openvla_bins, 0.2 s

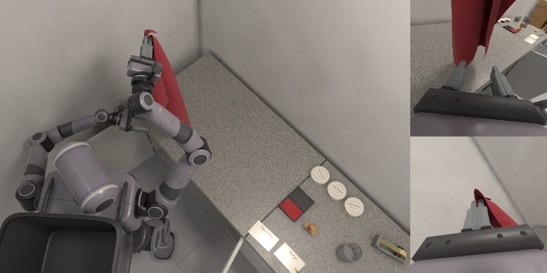R -181 -296 1060, 4 -95 31, 90 17 40, 3. L -289 -60 1653, 94 18 28, -5 91 -41, 54. Camera 2509, -1 -39 -92

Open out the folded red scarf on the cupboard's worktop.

128 128 128 128 128 128 0 151 136 130 130 140 152 97
